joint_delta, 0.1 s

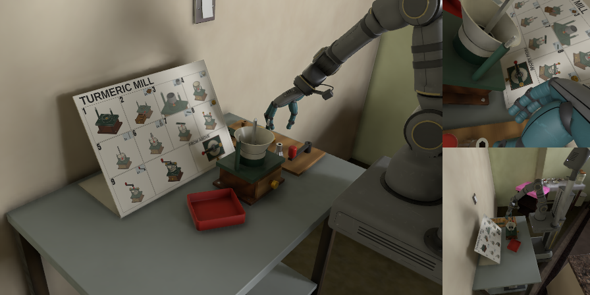R joints -4 12 -21 125 62 42 -107, 442 -4 121, 0 0 -100, 71 70 0, 35, tips 12 16 105, 17 63 106, 4 63 106. Torso joints 537. Base. Camera -87 907 640, 55 -67 -50, -76 -65 5

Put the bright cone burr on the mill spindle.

R528552504470507554414499t500500500i500500500m500500500 B500500500
